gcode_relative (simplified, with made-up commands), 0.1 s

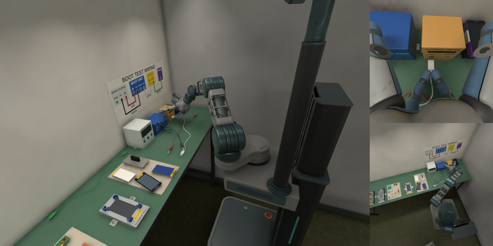R 625 -233 57, 64 -2 -77, -52 -75 -41, 120, tips 0 -126 136, 126 0 136, 0 13 158, -14 0 159. Base. Camera 7 752 635, 42 -76 -49, -89 -44 -9

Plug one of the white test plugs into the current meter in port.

G91 G1 X0.0 Y0.0 Z0.0 A0.4 B-0.9 C0.0 S105.4
